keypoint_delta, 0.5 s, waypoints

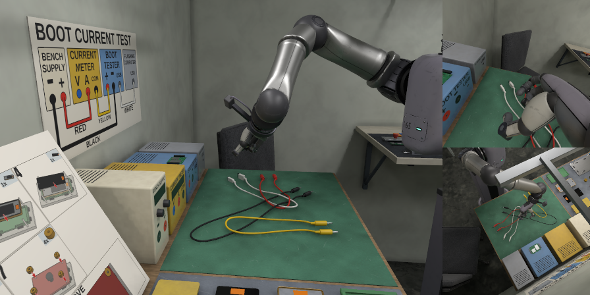R 43 245 845, -53 82 22, 41 2 91, 23, tips 14 14 91, 14 63 92, 5 36 63, -9 33 56. Base. Camera 1200, 0 26 96, 100 1 0

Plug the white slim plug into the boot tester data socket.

R456574598537514542552512514t501506499i500495500m500500500r500500500 B500500500
